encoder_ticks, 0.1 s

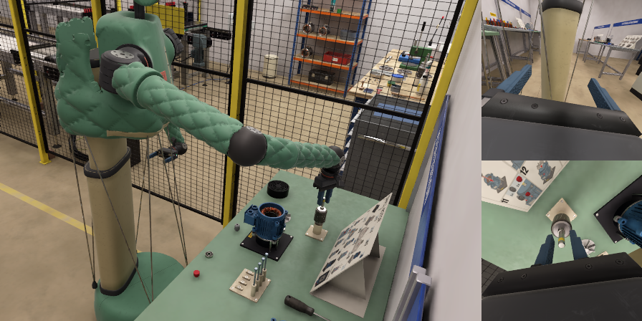R joints 79 28 -103 80 -97 71 -76, 863 -107 174, 0 0 -100, -77 -64 0, 31. L joints -53 50 -14 99 122 -88 29, -27 354 -4, -38 -92 4, -92 37 -10, 110. Torso joints 910. Base. Camera 656 -1449 1036, -10 88 -47, 99 15 7
2944,2372,881,2960,942,2851,1185,31,1446,2616,1890,3171,3434,1042,2376,110,910,0,0,2048

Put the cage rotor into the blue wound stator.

2940,2369,880,2956,940,2848,1179,0,1446,2616,1890,3170,3434,1042,2376,110,910,0,0,2048
